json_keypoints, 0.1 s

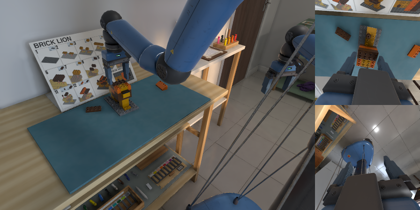R 246 -252 105, 0 0 -100, -21 -98 0, 94. L 529 353 139, 0 0 -100, 22 -98 0, 65. Camera -216 516 539, 74 -34 -58, -41 -91 2
{"right": {"points": [245.9, -251.3, 225.3, 257.6, -196.1, 105.0, 234.2, -307.6, 105.5]}, "left": {"points": [529.5, 353.1, 259.1, 538.5, 310.8, 139.3, 520.1, 394.3, 139.0]}}

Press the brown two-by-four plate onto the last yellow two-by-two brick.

{"right": {"points": [246.2, -251.1, 225.0, 257.9, -195.8, 104.7, 234.4, -307.4, 105.2]}, "left": {"points": [529.6, 368.8, 268.8, 536.1, 328.0, 149.0, 522.7, 408.4, 148.7]}}
